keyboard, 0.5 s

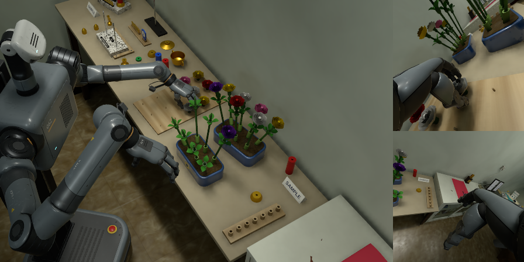R -109 1073 790, 0 100 0, 98 0 -19, 96, tips 17 -13 122, 29 106 123, 6 107 125, -18 107 121. L -20 1530 1468, 28 95 -14, -85 31 41, 54, tips 17 -11 124, 27 -82 125, 6 -81 125, -13 -40 67. Base. Camera 2333, 1 76 65, 100 -1 0

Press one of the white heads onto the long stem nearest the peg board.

L> x9 thumb 0 -6 0 index -1 3 -1 middle 0 -1 0
